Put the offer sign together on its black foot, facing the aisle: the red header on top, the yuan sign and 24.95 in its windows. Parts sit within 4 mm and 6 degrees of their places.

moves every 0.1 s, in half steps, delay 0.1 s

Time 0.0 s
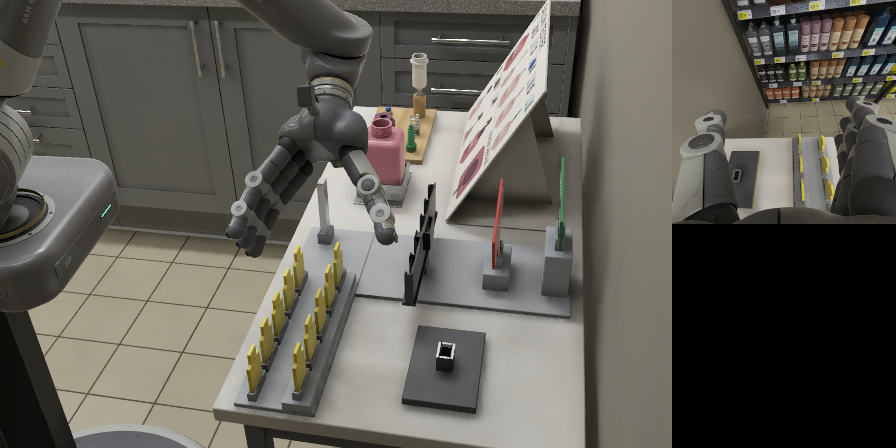C535 R483648458487552415404515524152t500408676i530590678m500590678r470590678e421548494

hold
B495500500
B482500500
B467500501
B458500501
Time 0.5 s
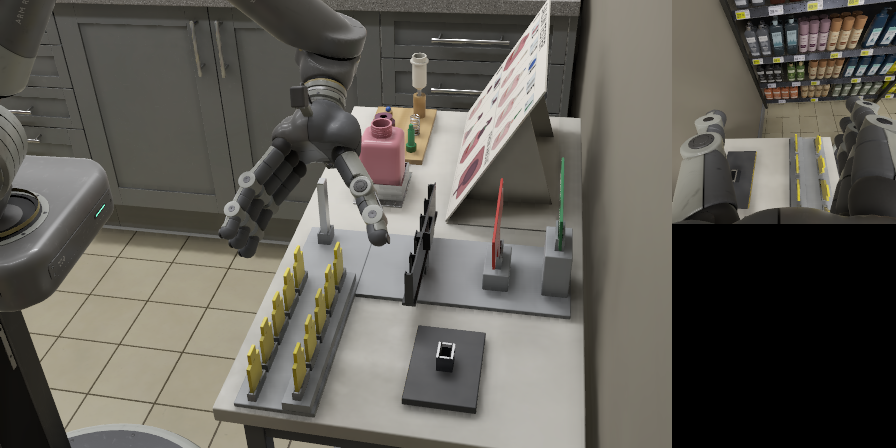C535 R479648459486552416404514524152t500408676i530590678m500590678r470590678e418548495

B460500501
B471500501
B488500500
hold
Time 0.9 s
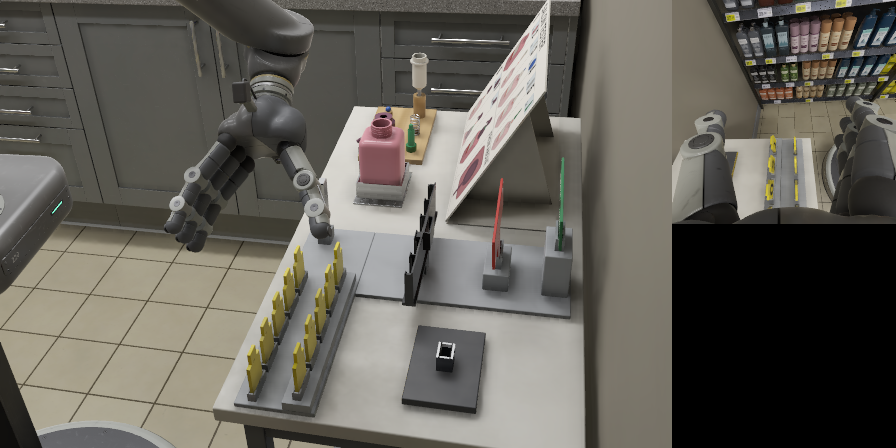C535 R463647463487552415404515524152t500408676i530590678m500590678r470590678e401548498

hold
hold
hold
hold
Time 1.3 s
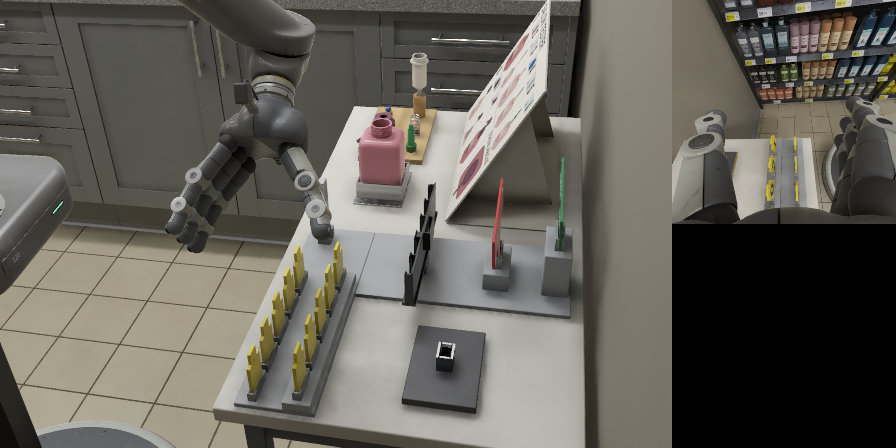C535 R464648462487552415404515524152t500408676i530590678m500590678r470590678e401548498

hold
Rt500492495i500500499m500500499r500500499
Rt500505502i500493502m500485505r500493502
Rt500523509i500492502r500492502
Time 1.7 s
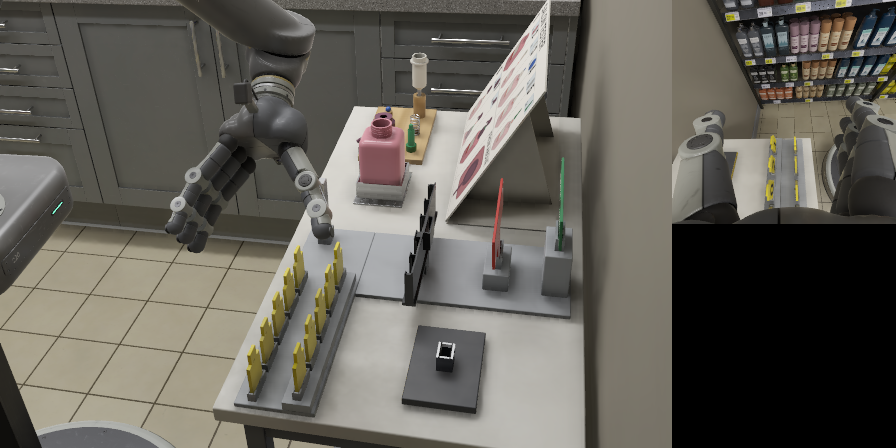C535 R464648462487552415404515524152t500405674i530590678m500589678r470590678e401548498

Rt500523508i500491502m500484504r500491502
Rt500524507i500493501m500489502r500493501
Rt500524505i500494501m500492501r500494501
Rt500524504i500494501m500492501r500494501
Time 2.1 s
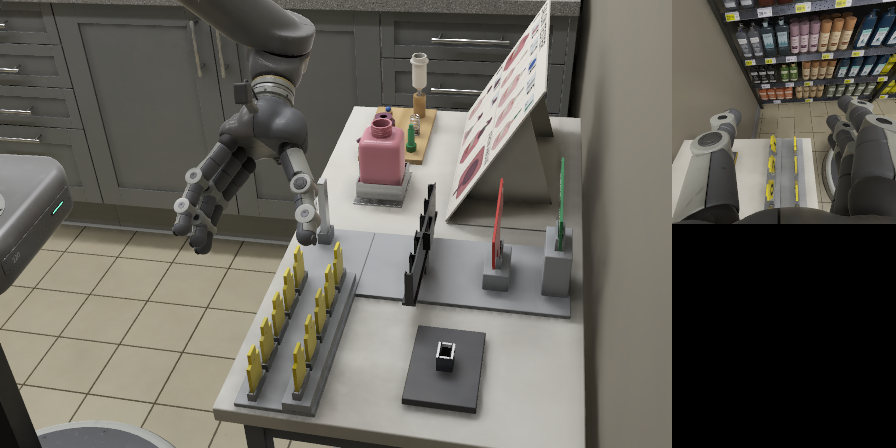C535 R464648462487552415404515524119t500429683i530579680m500571683r470579680e401548498

Rt500525503i500494501r500494501
Rt500525501i500495500m500494500r500495500
Rt500523500i500495500m500495500r500495500
Rt500518499i500496500r500496500
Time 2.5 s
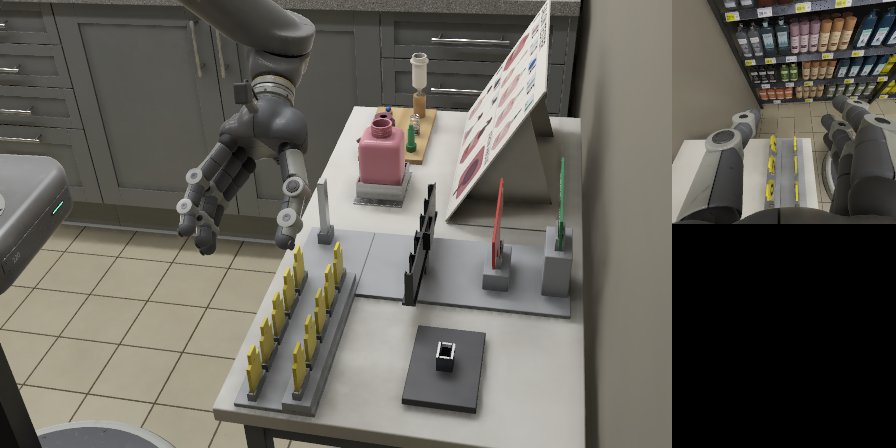C535 R464648462487552415404515524083t500457687i530572681m500564684r470572681e401548498

Rt500514498i500495500m500496500r500495500
R501500502501500497500t500511497i500495499m500496499r500495499
R504498518501504487500t500510496i500496499r500496499
R506496534502508475500t500510496i500496499m500496499r500496499
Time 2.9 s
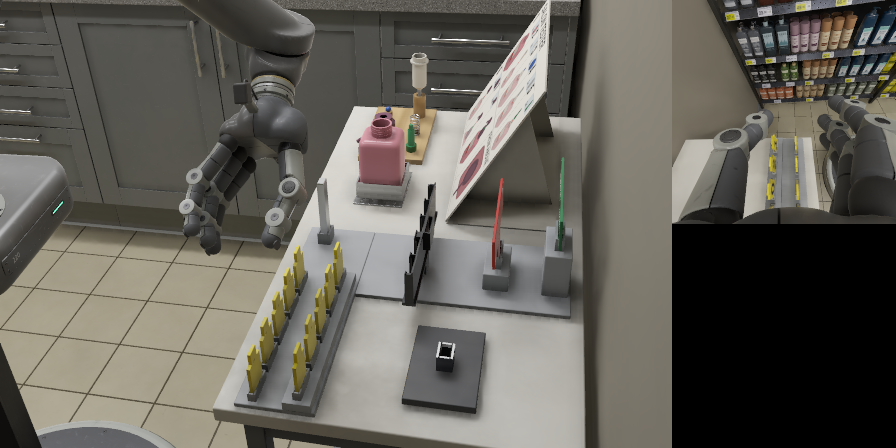C535 R464648463487552416405517525061t500474685i530566681m500558683r470566681e401548498

R508494538503510468500t500510495i500495499m500496499r500495499
R506494534504512465500t500510494i500494499m500495499r500494499
R505496531507512466500t500510494i500495499m500495499r500495499
R505496531507512466500t500510494i500495499m500496499r500495499
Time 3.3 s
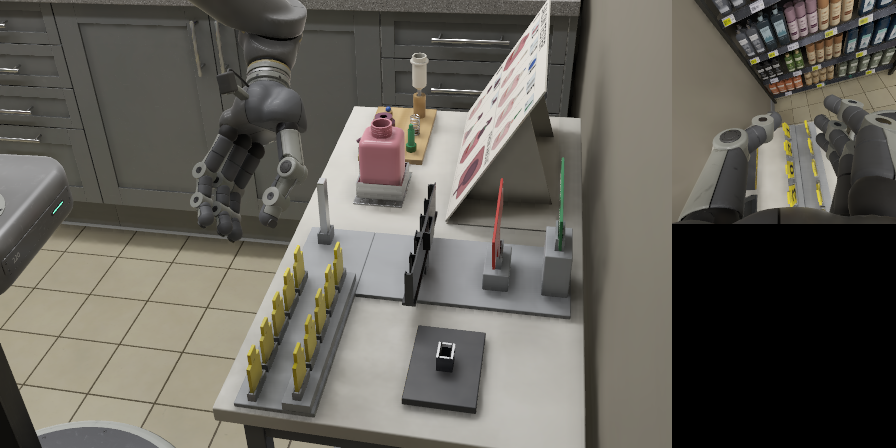C535 R466647471494557418414538533044t500486679i530560679m500553682r470560679e398546500

R504496529507514466500t500508494i500495499m500496499r500495499
R503496527508514468500m500496498
R502496525508514468500m500496498
R502496525508514468500m500496498
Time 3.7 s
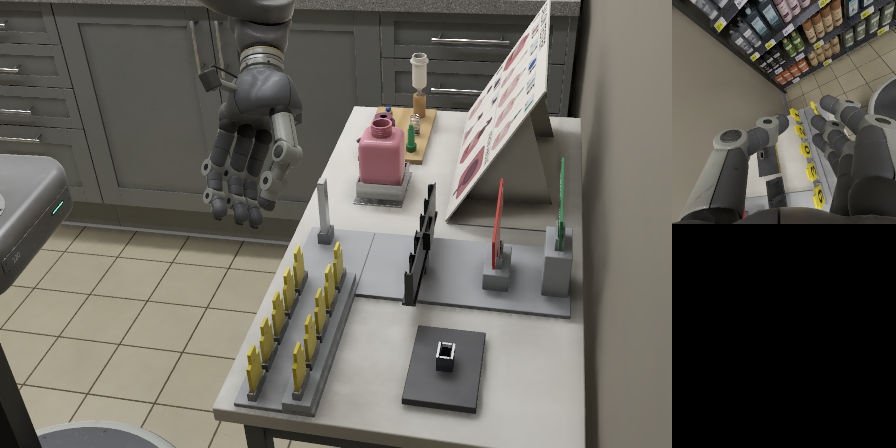C535 R467646478501562421430556544030t500495673i530555678m500548680r470555678e394544500

R501498523511514469500m500495498
R503498523511514469500
R503496523511516471500
R501498523513516470500
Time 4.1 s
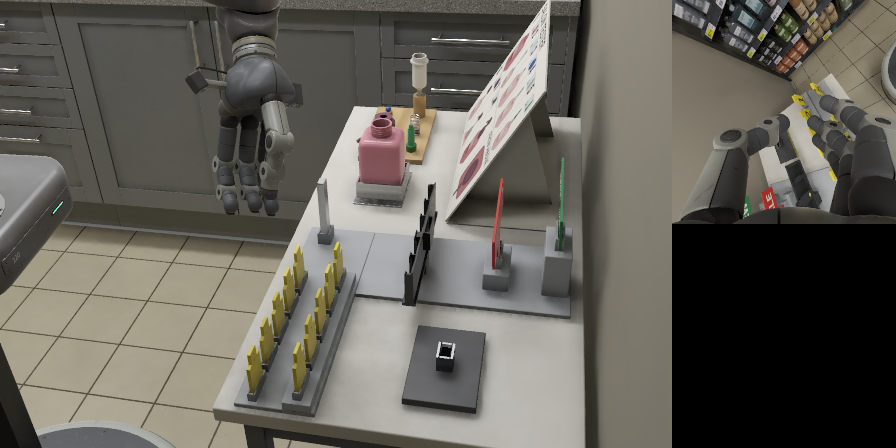C535 R468646483508566426451567555024t500496672i530555678m500543678r470555678e390542500

R501500522513516470500
R500498520513516470500
R503498521514518472500
R503498521515518474500
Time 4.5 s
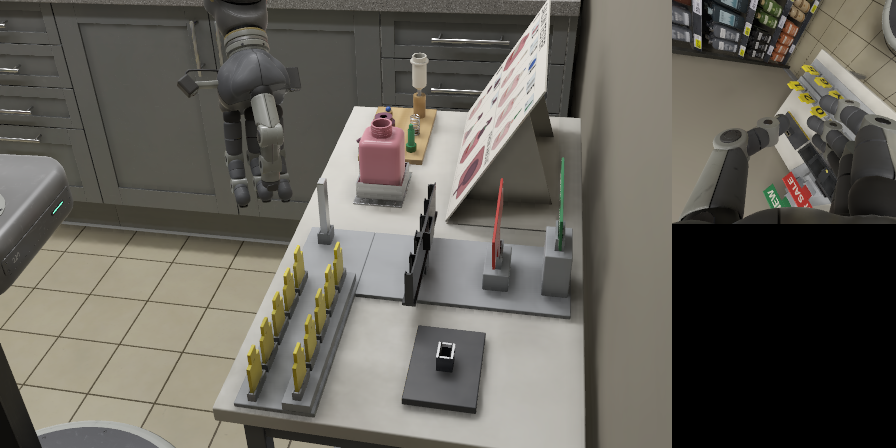C535 R468645488514571431475570567024t500496672i530555678m500543678r470555678e386541500

R500500520515518474500
R500500520515518474500
R500500520517520473500
R502500519517520475500
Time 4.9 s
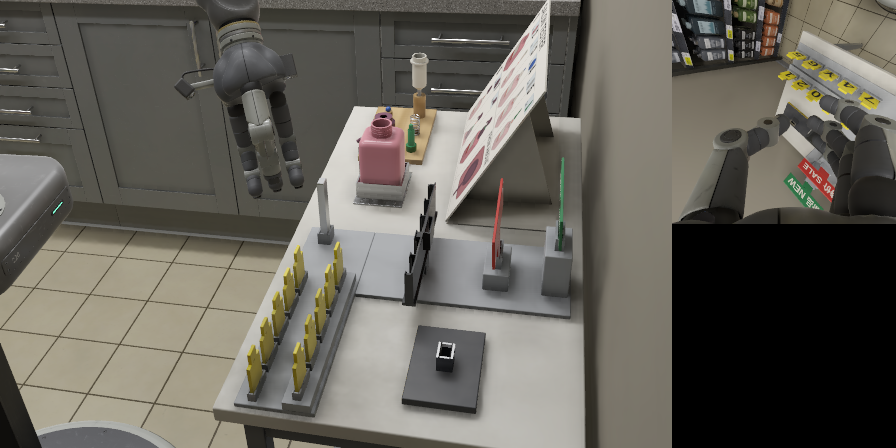C535 R468645493520575437499565576024t500496672i530555678m500542678r470555678e382539500

R502502519518520477500
R503502521518520477500
R501500522518520477500
R501500522519520479500
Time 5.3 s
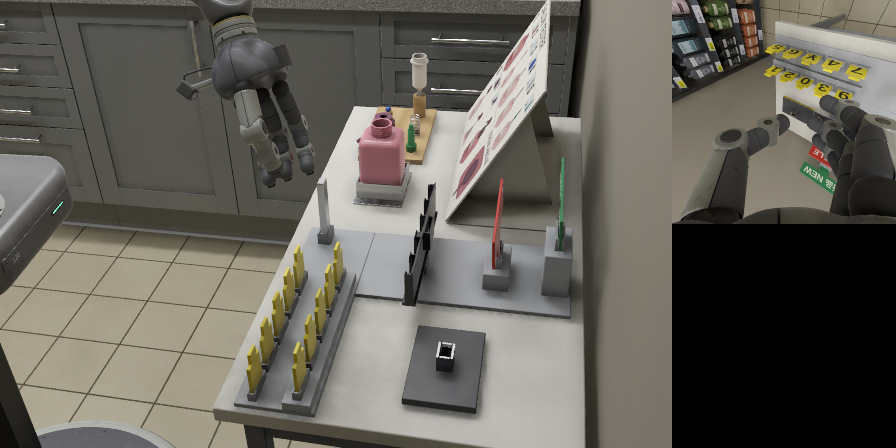C535 R469646497524579444523552582024t500496672i530555678m500542678r470555678e378538499

R500502520519522479500
R503502521519522479500
R503502521520522480500
R503502521521522482500
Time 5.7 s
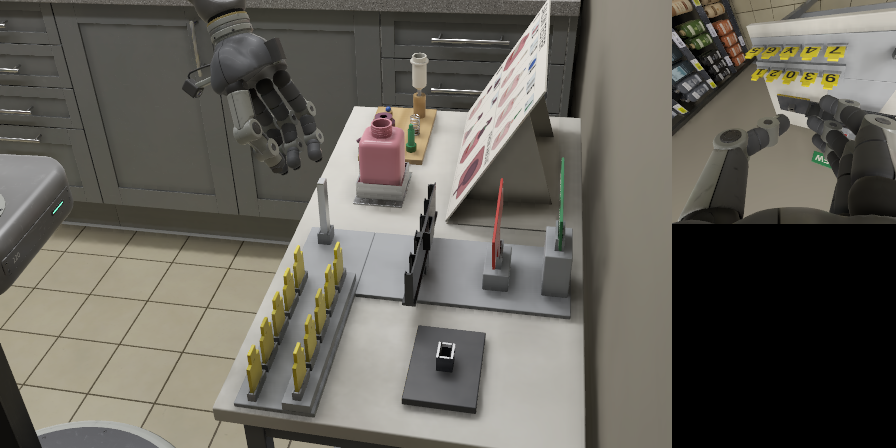C535 R469646502529582451544534583024t500496672i530555678m500542678r470555678e375537499

R503502521522522481500
R501502523522524481500
R501502523521524484500
R503502523522524486500
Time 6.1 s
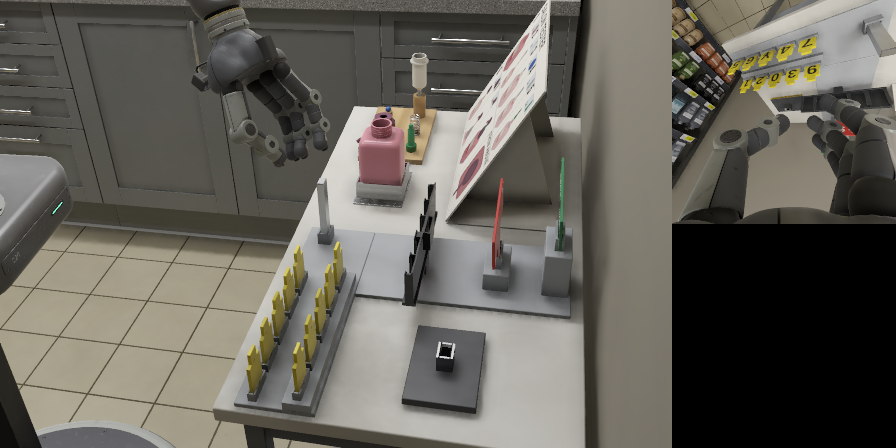C535 R470647507533585459562514577024t500496672i530555678m500542678r470555678e372537499

R505504522522524486500
R503504523522524486500
R504508524523524488500
R504510524523524488500
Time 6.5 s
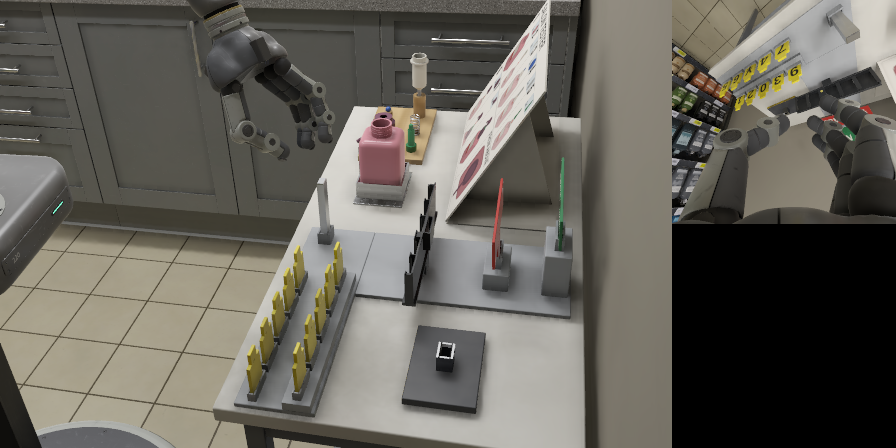C535 R471648513535588467576494564024t500496672i530555678m500542678r470555678e371537499

R503512523524526490500
R503514523524526490500
R504514524525526491500
R504516524525526491500
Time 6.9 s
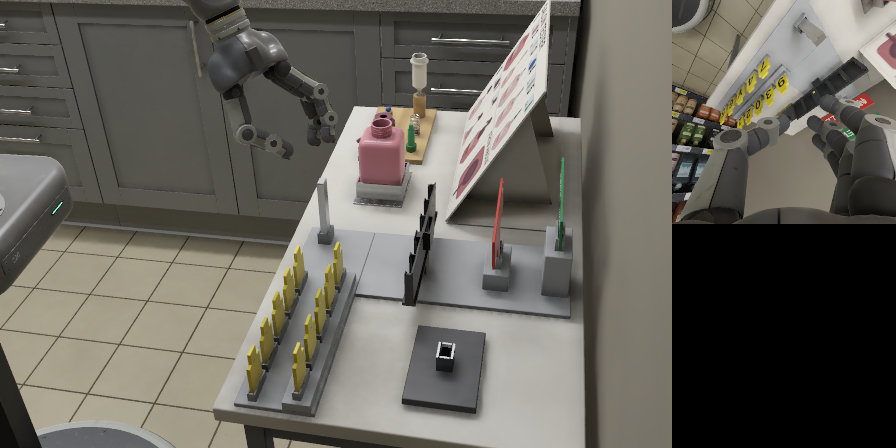C535 R472651518536590476586478545024t500496672i530555678m500542678r470555678e371537499

R506518524523526492500
R504518524524526494500
R505518526524526496500
R505520526524526496500
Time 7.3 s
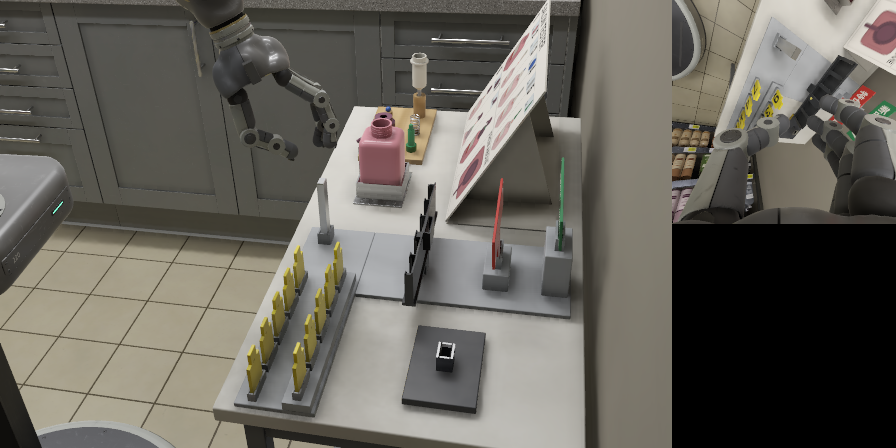C535 R473655524537592484592467522024t500496672i530555678m500542678r470555678e373537499

R507522525524526496500
R506522528525526498500
R507524530524526500500
R507526532524526500500
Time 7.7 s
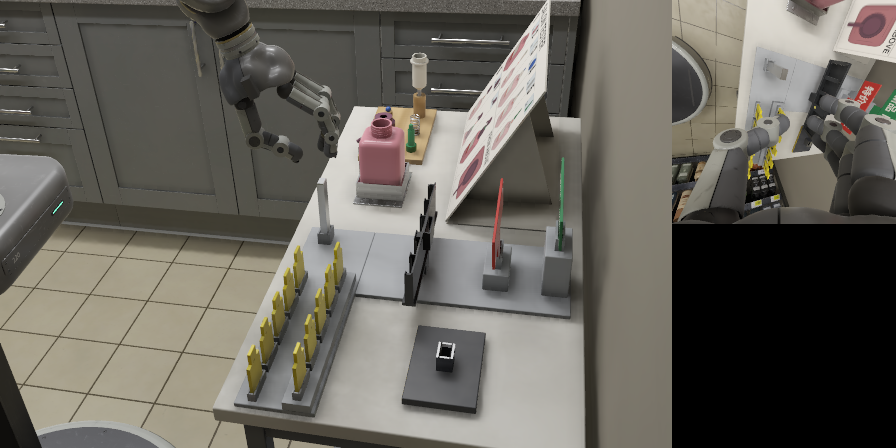C535 R474660531536593494593463496024t500496672i530555678m500542678r470555678e376538499

R510530537522524499500
R511534541518520501500
R511534539511512500500
R508530534
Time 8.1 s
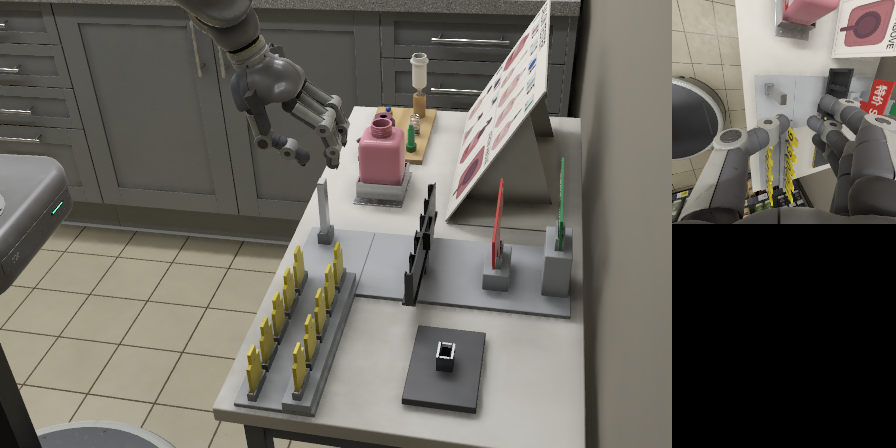C535 R477667539535594501591466475024t500496672i530555678m500542678r470555678e383540501

R503516521
R501504506
hold
hold
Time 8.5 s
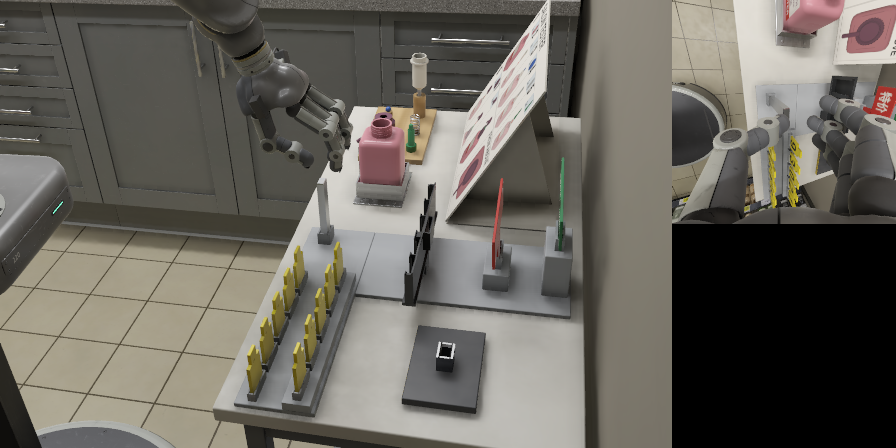C535 R477670543536593501590466474024t500496672i530555678m500542678r470555678e388542503

R497518497
R494538496501500502500
R497556497
R500564500
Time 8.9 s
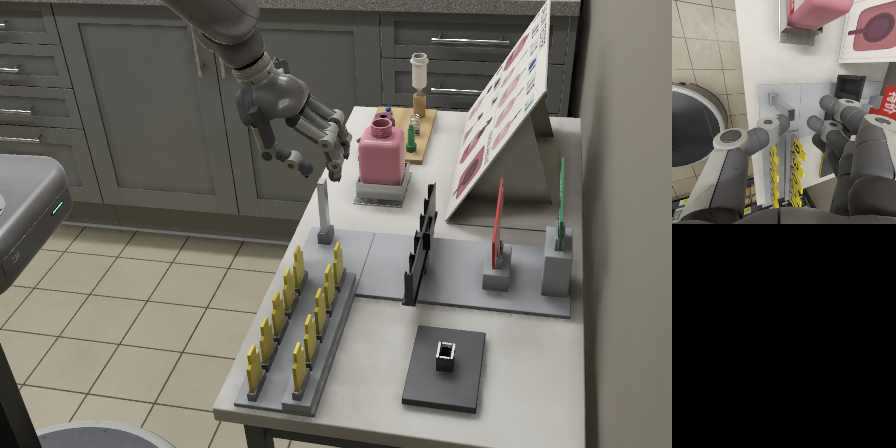C535 R477675542535594502591467474024t500496672i530555678m500542678r470555678e390543504

R500552500
R500532500
R499514498
R501504497
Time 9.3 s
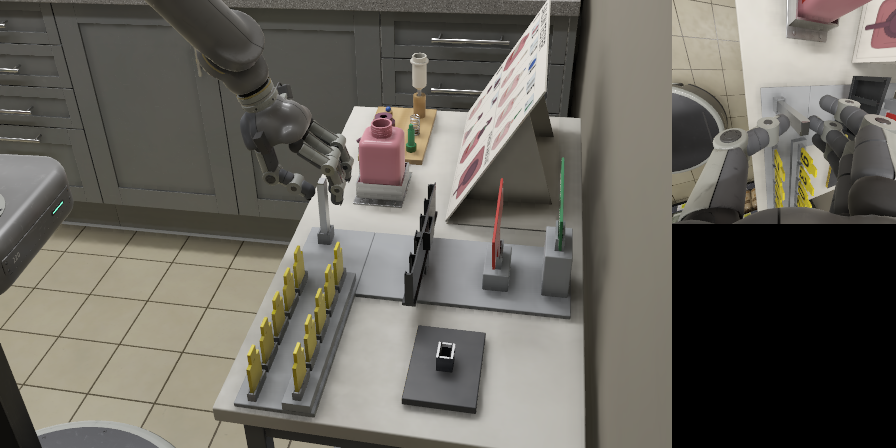C535 R477685542535594502591467474024t500496672i530555678m500542678r470555678e396546507

hold
R500500500
Rt500511492m500490500
Rm500491501
Rm500491501
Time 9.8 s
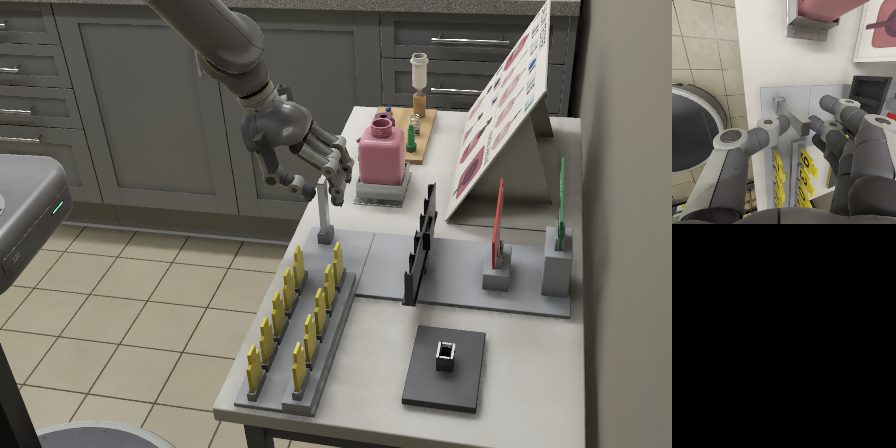C535 R477686542535594502591466474020t500497671i530555678m500541678r470555678e397546508

Rt500505497m500491500
Rm500490500
Rt500503500m500489499
Rt500503501
Rt500503501
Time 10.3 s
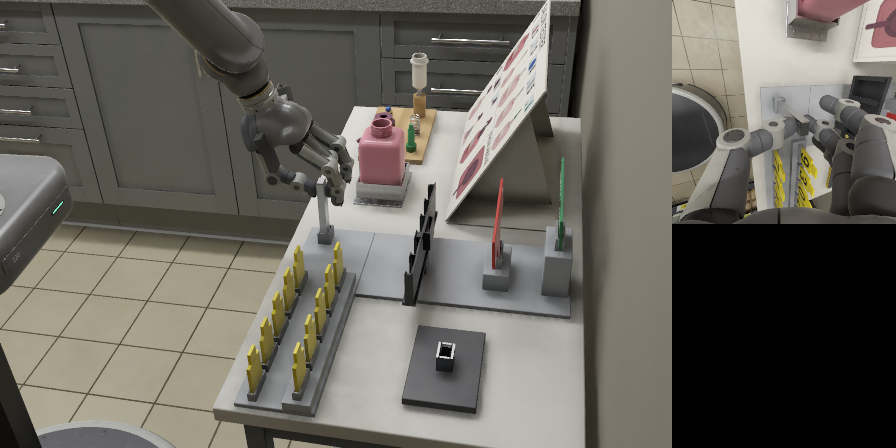C535 R477685542535594502591466474005t500505666i530555678m500533680r470555678e397546508

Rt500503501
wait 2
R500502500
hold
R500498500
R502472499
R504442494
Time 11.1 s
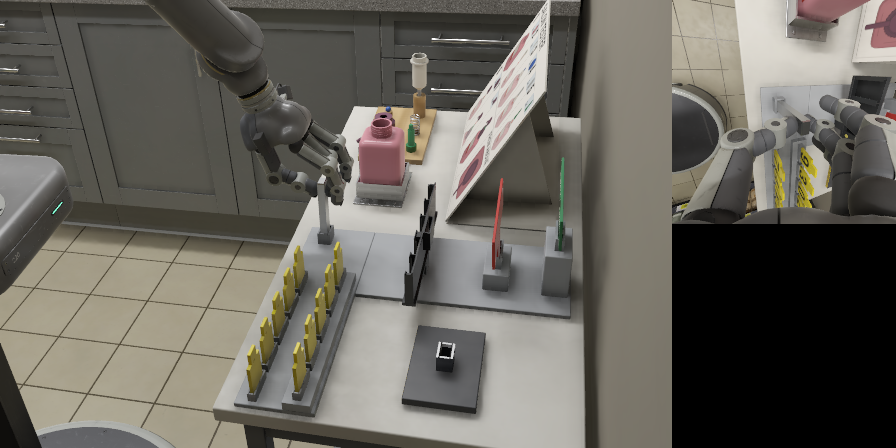C535 R477685542535594502591466474005t500506668i530555678m500534681r470555678e396546508

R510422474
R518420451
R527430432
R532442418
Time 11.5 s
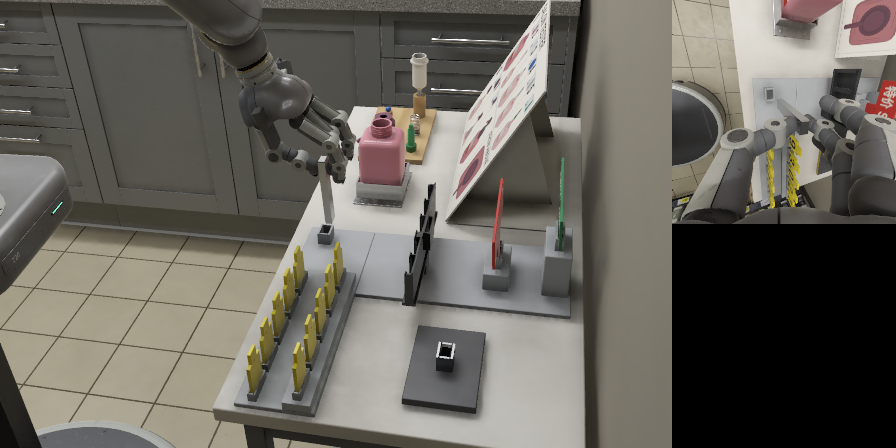C535 R479670536535593502590466474005t500506668i530555678m500534681r470555678e388542500

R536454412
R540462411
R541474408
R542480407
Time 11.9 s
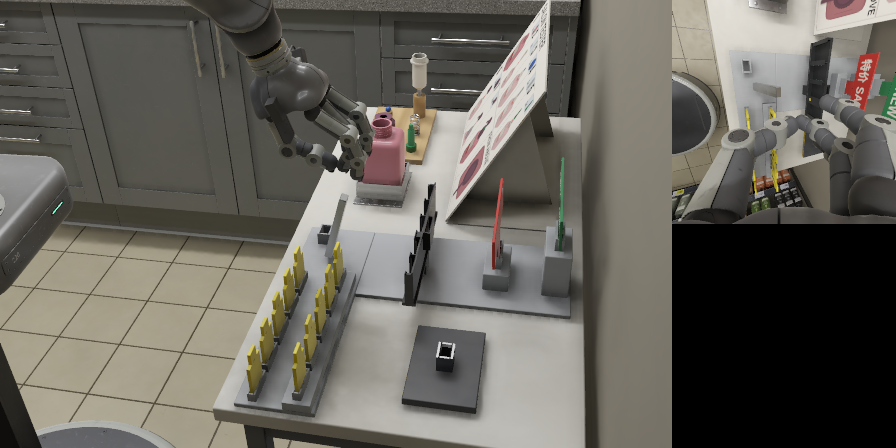C535 R487659518535594502591467474000t500507668i530555678m500525679r470555678e383540493

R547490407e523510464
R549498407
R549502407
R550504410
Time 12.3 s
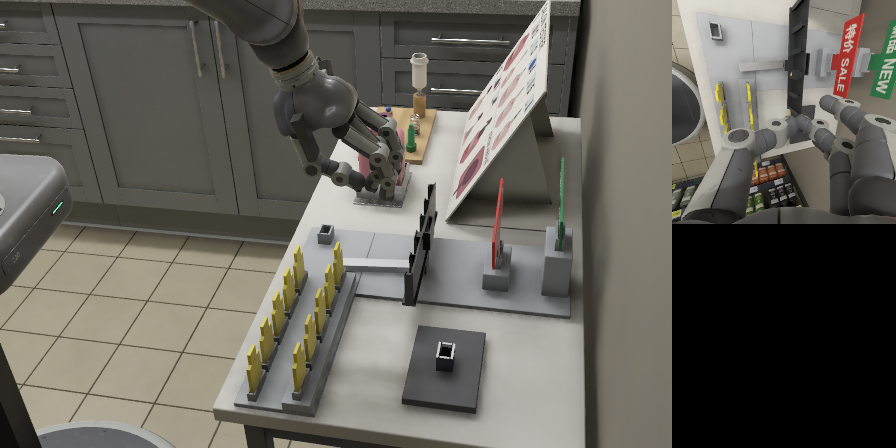C535 R497657497535594502591467474000t500507668i530555678m500525679r470555678e388542486

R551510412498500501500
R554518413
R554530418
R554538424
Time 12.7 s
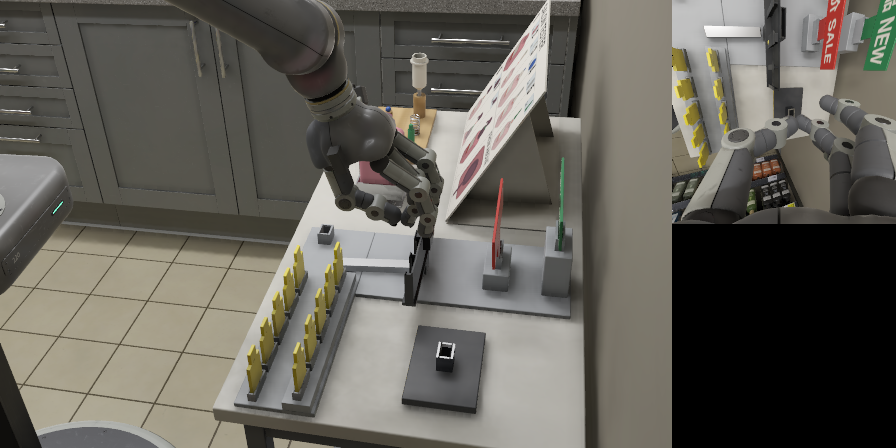C535 R508659478534594502591468475000t500507668i530555678m500525679r470555678e398547477

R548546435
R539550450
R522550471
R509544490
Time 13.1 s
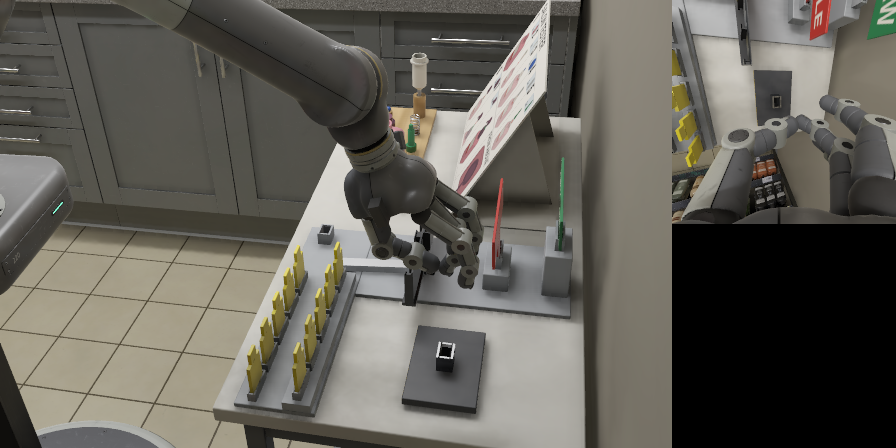C535 R519669463534594502591468474000t500507668i530555678m500525679r470555678e409557469

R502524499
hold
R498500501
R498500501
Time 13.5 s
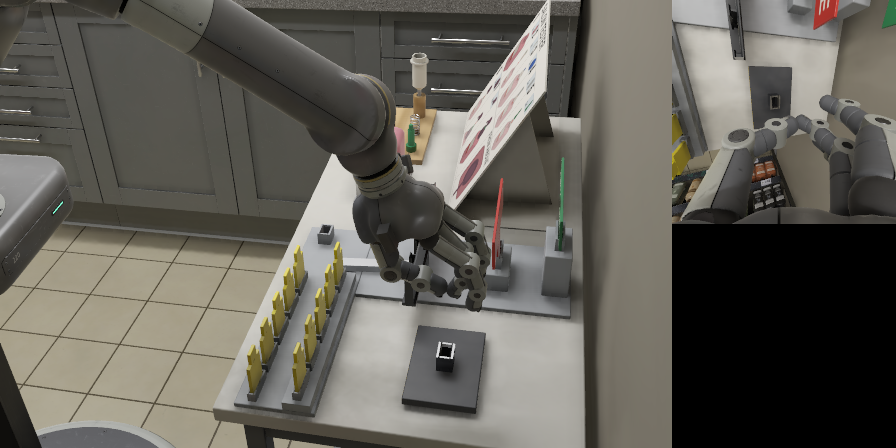C535 R520675462534594502591467475000t500507668i530555678m500525679r470555678e412559467

hold
Rt500488507i500510501m500508502r500510501
Rt500456517i500530499m500529506r500530499
Rt500430516i500550491m500549503r500550491
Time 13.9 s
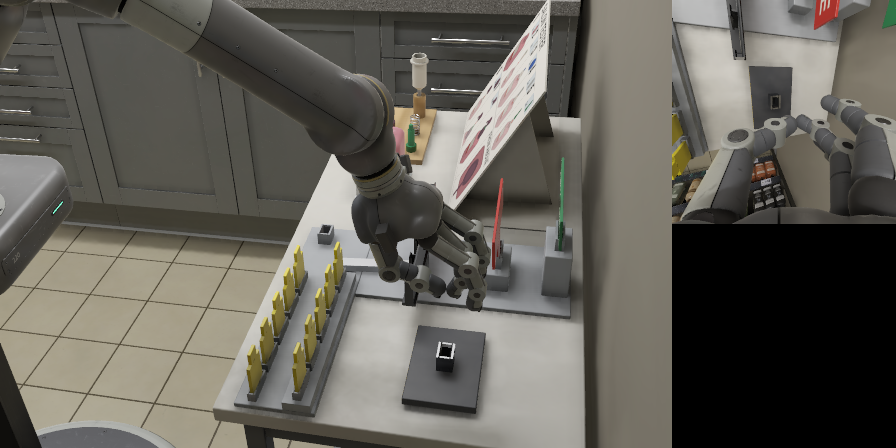C535 R520675462534594501591467475004t500502671i530560679m500529680r470560679e412559468

Rt500420504i500548486m500550498r500548486
Rt500438494i500537483m500539493r500537483
Rt500462491i500522485m500521495r500522485
Rt500478492i500512490r500512490
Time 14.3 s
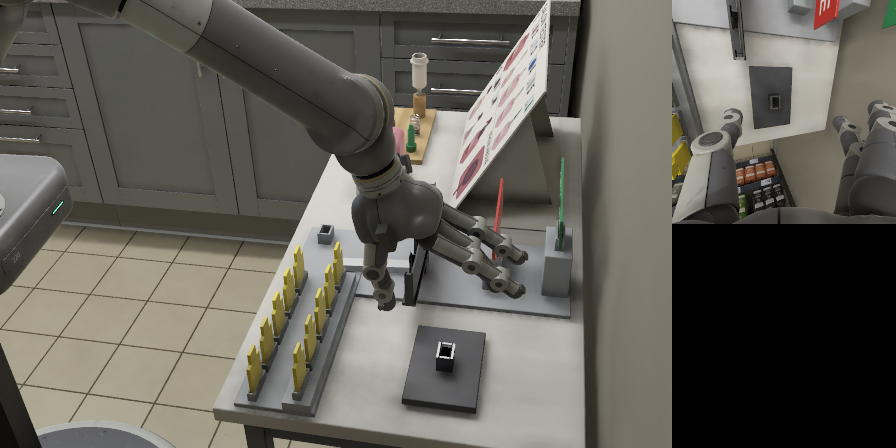C535 R520675462535594501591467474140t500422681i530617664m500585680r470617664e412559468

Rt500488495
R497498503500498500500t500499498m500496500
R487492521496486502500t500510499m500488500
R477484538492476501500
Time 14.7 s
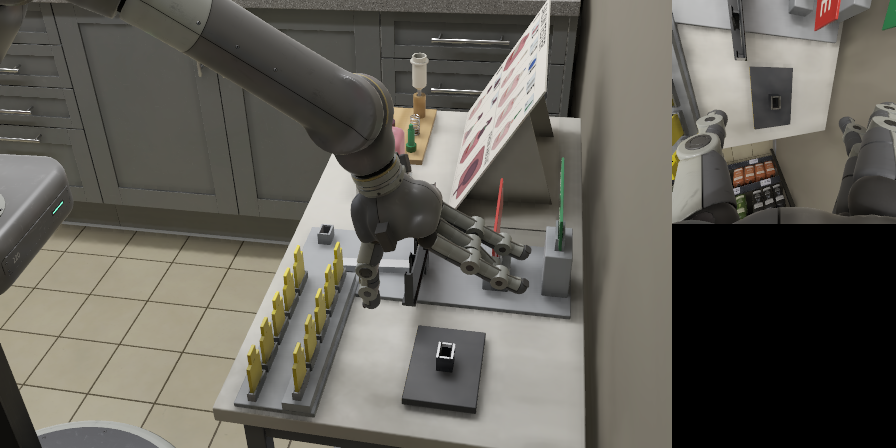C535 R519675463534594502591467476152t500411676i530619662m500587679r470619662e411559468

R473482547490470502500t500511499m500490499
R474484544490466502500t500508499m500490499
R477488536490466502500t500507500m500489500
R480490535490468502500t500506500m500488500
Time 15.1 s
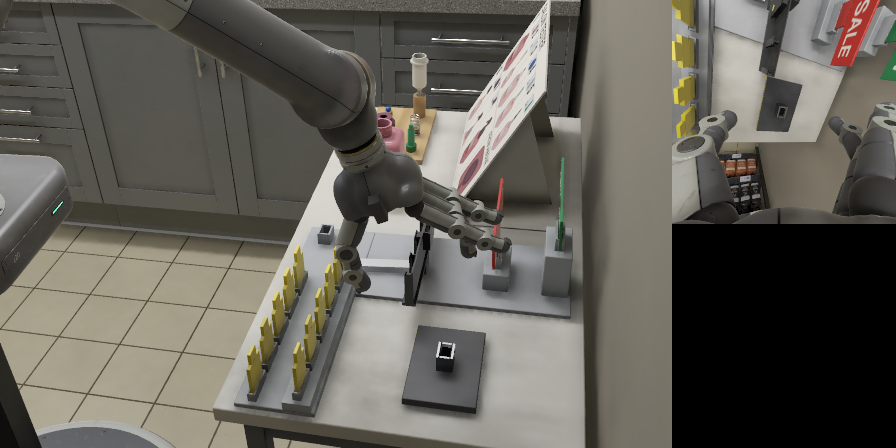C535 R514671472533594502594467501125t500424676i530619662m500572678r470619662e407555470

R483492536490468502500t500507500m500488500
R485494535490466502500t500507500m500488500
R488498532490466502500t500508500m500488500
R488500533491466504500t500508500m500488500
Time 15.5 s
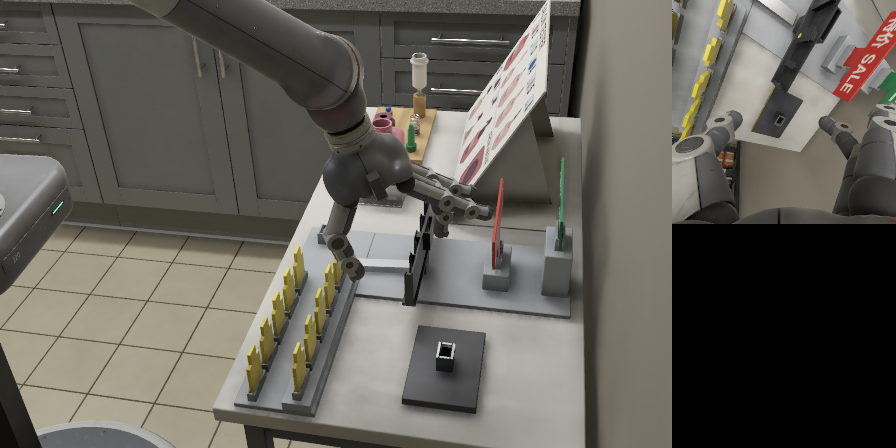C535 R510669480531595503591469528103t500431676i530619662m500558678r470619662e404553472

R491504534491466504500t500509500m500488496
R493506534490466502500t500509500m500488491
R494510531492468501500t500510500m500487484
R496512530492466501500t500510500m500488486e509508492
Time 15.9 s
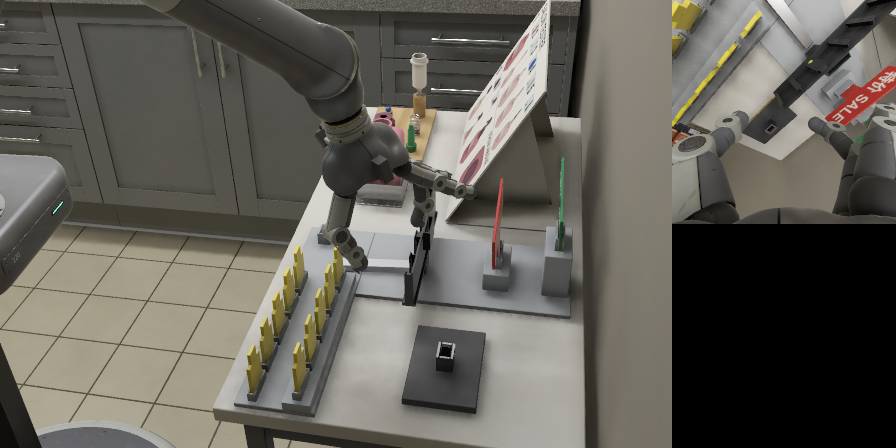C535 R508670487528596504581474553078t500440676i530619662m500541672r470619662e405553473

R498512531492466501500t500509499m500490491
R498512531492466501500t500511493m500492497
R497514534492466501500t500512488m500496499
R497514534492468501500t500512485m500497500
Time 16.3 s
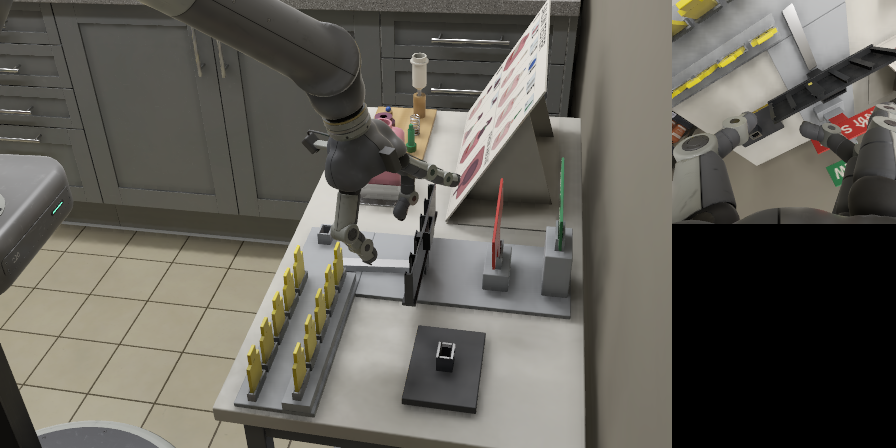C535 R507673494526596505564479574052t500453673i530619662m500529660r470619662e407554472

R497514534492468501500t500512487
R498514536492466501500t500510492
R499516538494466501500t500507497
R498516540494466501500t500498504m500497499
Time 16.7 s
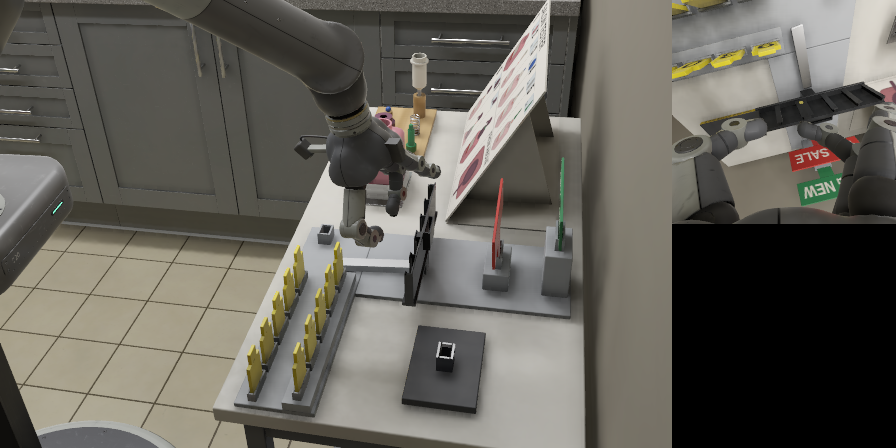C535 R507677502524597505543485589036t500468657i530619662m500527660r470619662e410556473

R498518545494466501500t500499504i500503498m500489496r500503498
R497520549494466501500t500501500i500506495m500501500r500505495
R497518547494472501500t500505497i500505496m500503501r500505496
R496516541496480500500i500503497
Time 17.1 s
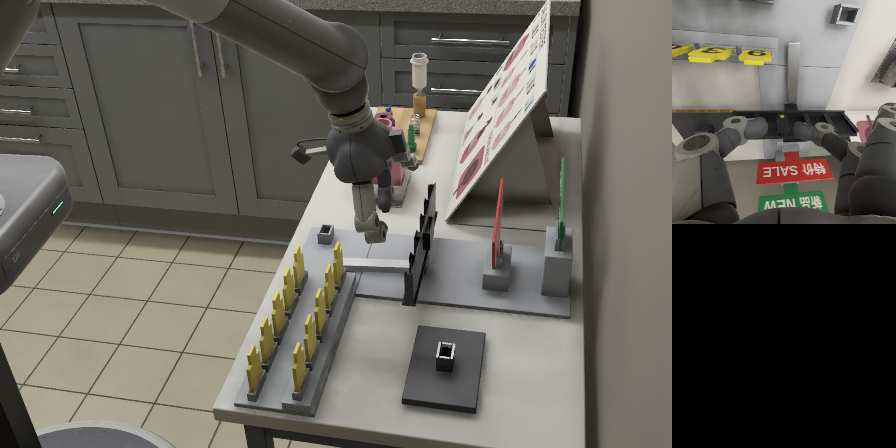C535 R506681512522597506519490598032t500468660i530623659m500523659r470622659e414559474

R497508523497488499500r500502498
Rt500501500i500502498
Ri500504496
R500500500
